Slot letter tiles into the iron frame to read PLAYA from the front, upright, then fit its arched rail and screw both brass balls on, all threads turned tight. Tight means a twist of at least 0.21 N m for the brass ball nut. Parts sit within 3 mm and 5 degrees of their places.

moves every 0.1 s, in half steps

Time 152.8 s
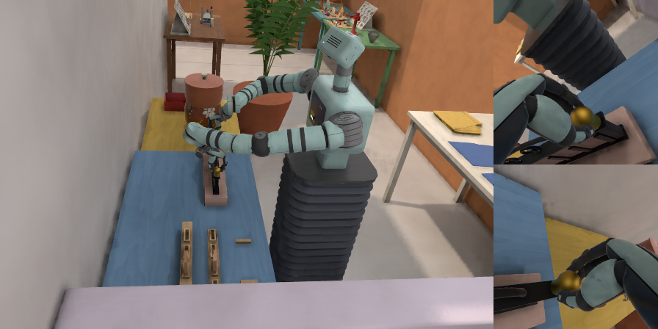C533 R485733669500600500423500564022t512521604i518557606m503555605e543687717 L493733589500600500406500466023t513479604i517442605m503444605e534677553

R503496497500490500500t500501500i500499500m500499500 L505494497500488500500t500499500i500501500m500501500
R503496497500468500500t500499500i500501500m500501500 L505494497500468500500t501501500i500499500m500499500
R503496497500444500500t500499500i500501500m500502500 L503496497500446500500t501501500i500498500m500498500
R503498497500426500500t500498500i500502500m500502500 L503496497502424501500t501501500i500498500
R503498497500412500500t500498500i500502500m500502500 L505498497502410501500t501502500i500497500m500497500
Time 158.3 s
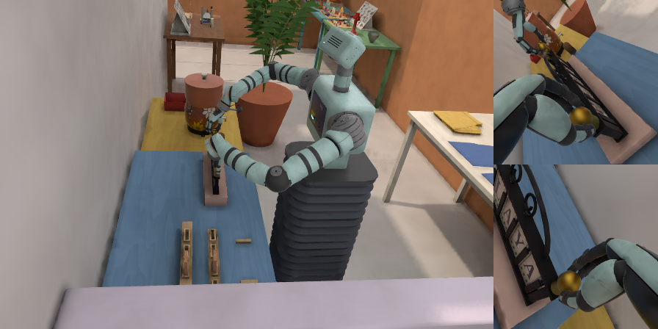C533 R485733669502600500412502452022t510521604i518557605m503556605e554673732 L493733588500600499498499400022t514479605i518443605m503444605e547689518

R505496497499596502500 L500496500502596501500t498479493
R505496497499596502500t506519494 L500496500502596501500
R503496497502596501500 L499496502500596500500
R503496497502594501500 L501496502500594500500
R503496497502588501500 L501494502500588500500
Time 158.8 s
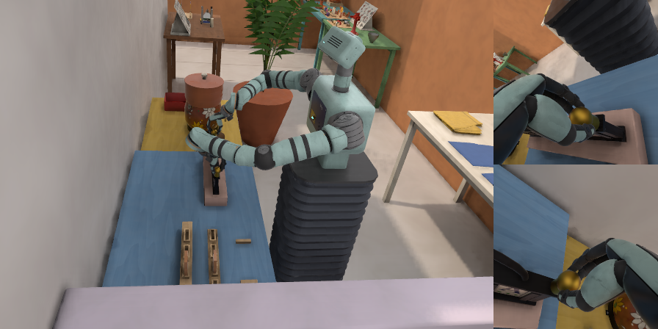C533 R485733669501600499408501540022t512521604i518557605m503555605e548682725 L493733588500600501420501440022t514478604i518443605m503444605e537683540

R501496496502568501500 L501494502498568499500
R501496496502544501500 L501494502498546501500
R501496496502522501500 L503494503499524502500
R501496496 L503496503500508500500t497480494m501507498
hold
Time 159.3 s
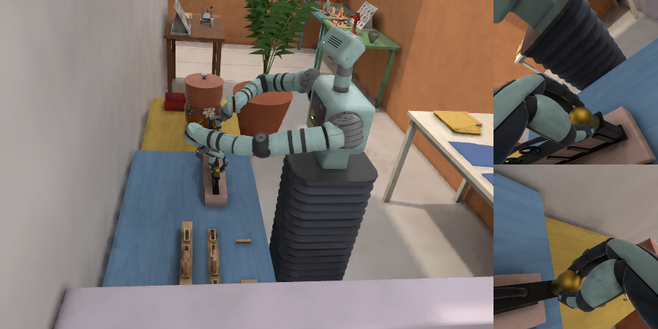C533 R485733669500600500423500564022t511521604i518557605m503555605e542685718 L493733588500600500406500466022t514478604i518443605m503443605e535679553

L503494503
Rt503515496i500489497m500496498 Lt498485495i499511497m501506498
R501496496500496500500t501505499i500496499m500498499 L503496503500496500500t499495498i500504499m500502499
R503496497500488500500t500499500i500501500m500501500 L503496503500488500500t500501500i500499500m500499500
R503496497500468500500t500499500i500501500m500501500 L503496503500468500500t500501500
